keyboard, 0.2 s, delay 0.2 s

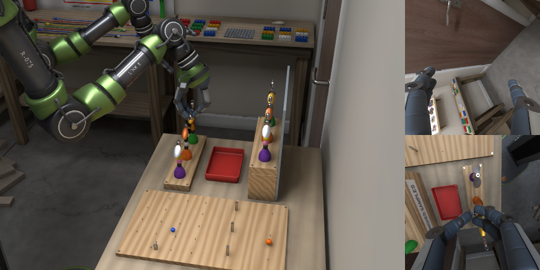R -37 642 1134, -7 100 1, -97 -7 23, 1, tips 0 -9 145, 12 11 147, -12 6 146. L -81 600 1487, 76 56 33, -52 83 -22, 126, tips 0 75 145, 12 -74 147, -12 -74 147. Base. Camera 826, -1 53 85, 100 1 0

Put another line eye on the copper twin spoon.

R> a2 f4 w4 x1
